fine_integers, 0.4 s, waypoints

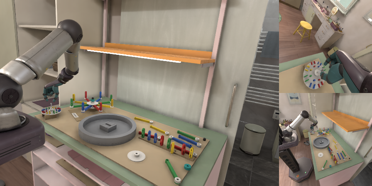R 458 324 115, -4 6 -100, -50 86 7, 14, tips 15 27 124, 15 68 125, 6 44 74, -9 41 66, -21 39 60. Base. Camera -212 -633 483, 86 45 -26, 48 -87 8
45757,32448,11520,8145,-30126,-1068,1357,1464,2713,12368,1539,6788,12549,644,4353,7400,-949,4052,6565,-2116,3914,5958,0,0,0

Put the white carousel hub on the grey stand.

45886,32477,9191,8131,-30128,-1066,957,1564,3013,12468,1537,6367,12576,640,4347,7332,-950,4051,6531,-2100,3921,5935,7,1,0
